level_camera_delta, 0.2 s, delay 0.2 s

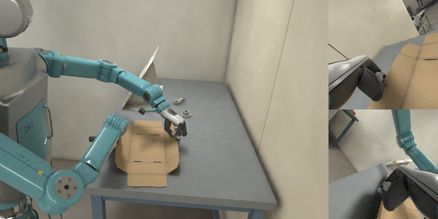R -159 583 946, 6 94 33, -16 -32 94, 0, tips 21 44 80, 18 47 124, 6 44 74. L 85 582 960, 18 97 -18, -83 25 51, 0, tips 21 -45 80, 17 -51 126, 6 -44 74. Base. Camera 618, 2 42 91, 100 -5 0

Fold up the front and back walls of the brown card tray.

R538482501500501490500t500500500i499502501m500500500 L463484498500501511500t500500500i500504498m500500500
